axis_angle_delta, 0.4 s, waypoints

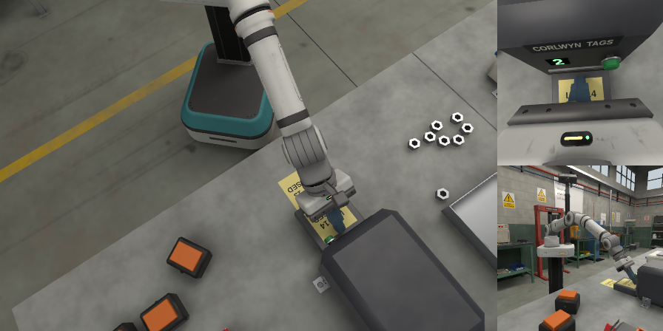R 759 518 907, 43 44 -79, 71 -70 -1, 0. Camera 942 435 1698, -34 -17 -93, -21 97 -10

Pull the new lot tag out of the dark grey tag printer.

position: -1.2 -1.2 -0.3; rotation: -0.84 0.54 -0.02 1.6; gripper: 0.0
